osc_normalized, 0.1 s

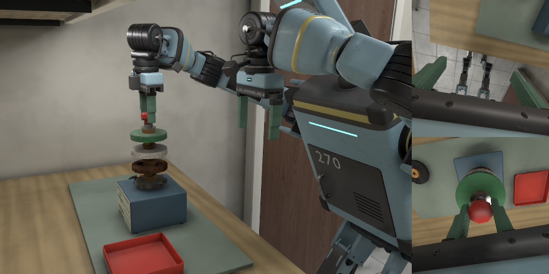R 590 -239 310, 0 -1 -100, -8 100 -1, 36. L 432 49 325, 0 0 -100, 0 -100 0, 110. Base. Camera 876 700 507, -43 -87 -25, -90 44 1

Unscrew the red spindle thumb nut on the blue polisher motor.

[-0.003, -0.006, 0.012, 0.012, -0.006, -0.028, 0.14, 0.000, 0.000, 0.000, 0.000, 0.000, 0.000, -1.00, 0.000, 0.000, 0.000]
